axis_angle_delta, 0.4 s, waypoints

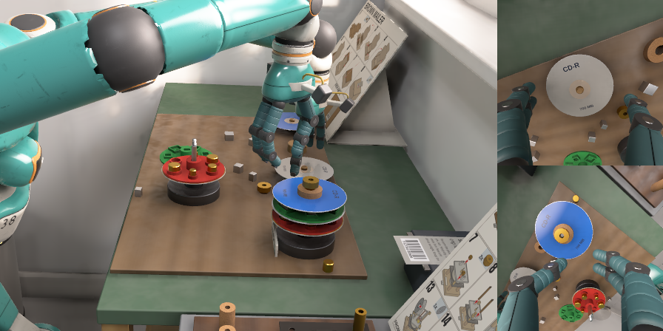R 580 15 174, 0 0 -100, -72 -69 0, 38, tips 0 -28 146, 12 27 147, -12 27 147. L 626 263 61, 0 0 -100, -28 -96 0, 126, tips 0 76 145, 12 -74 147, -12 -74 146. Base. Camera 571 -882 567, -5 90 -43, 100 7 5

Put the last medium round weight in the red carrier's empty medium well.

right position: 4.4 -4.1 -2.1; rotation: -0.01 0.01 1.00 3.7; gripper: 2.5; thumb: 0.0 0.8 -0.1; index: 0.0 -0.8 -0.1; middle: 0.0 -0.7 -0.1
left position: 0.0 0.0 0.0; thumb: 0.0 0.0 0.0; index: 0.0 0.0 0.0; middle: 0.0 0.0 0.0
base: 0.0 0.0 0.0
